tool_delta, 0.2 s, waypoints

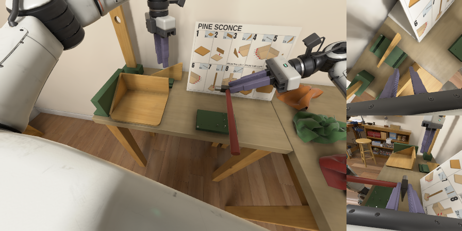R 228 285 361, -85 50 14, 16 0 99, 21. L -47 267 511, 0 100 -1, 60 -1 -80, 32. Base. Head 20 52. Camera 414, 0 79 62, 100 0 0

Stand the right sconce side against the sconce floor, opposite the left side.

R501500500500500501479 L520510500501500550500 B500500500 E499500
